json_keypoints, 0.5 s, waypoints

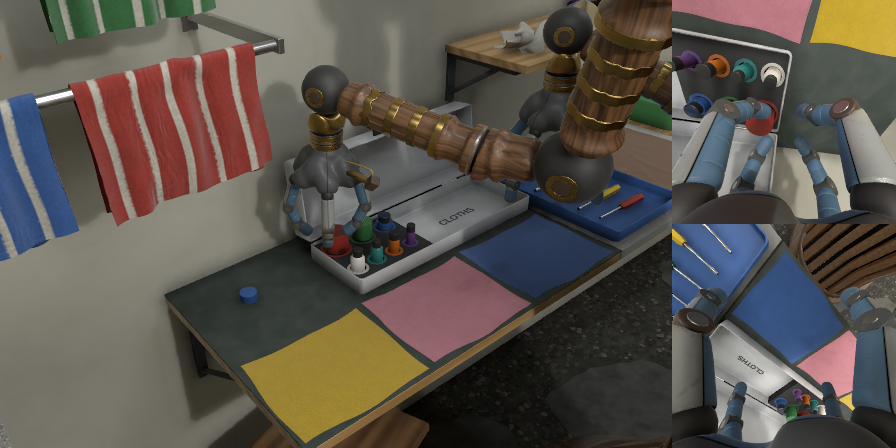R 401 -64 951, 0 0 -100, 0 100 0, 195, tips 0 -110 179, 109 0 179, 0 109 179, -109 0 179. L 608 327 897, 8 0 -100, -81 58 -7, 55, tips 0 38 179, 38 0 179, 0 -37 178, -37 0 179. Base. Camera -261 929 1541, 70 -50 -52, -60 -80 -5
{"right": {"points": [401.4, -64.2, 1070.7, 401.2, -171.9, 950.8, 401.2, 43.5, 950.6], "thumb": [0.0, -109.6, 178.9], "index": [109.4, 0.0, 179.0], "middle": [0.0, 109.4, 179.0], "ring": [-109.4, 0.0, 179.0]}, "left": {"points": [598.6, 327.2, 1016.2, 577.2, 348.5, 894.0, 638.7, 305.0, 899.0], "thumb": [0.0, 37.6, 179.1], "index": [38.1, -0.3, 179.2], "middle": [0.5, -37.4, 178.4], "ring": [-37.4, -0.4, 178.5]}, "base": [0.0, 0.0, 0.000]}

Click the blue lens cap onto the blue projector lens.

{"right": {"points": [401.6, -65.0, 1070.4, 401.5, -172.8, 950.5, 401.5, 42.6, 950.4]}, "left": {"points": [601.8, 354.4, 1012.7, 582.1, 374.2, 890.9, 639.1, 333.8, 895.2], "thumb": [0.0, 33.1, 179.1], "index": [33.1, -0.3, 179.2], "middle": [0.5, -34.4, 179.4], "ring": [-34.4, -0.4, 179.5]}, "base": [0.0, -0.1, 0.000]}
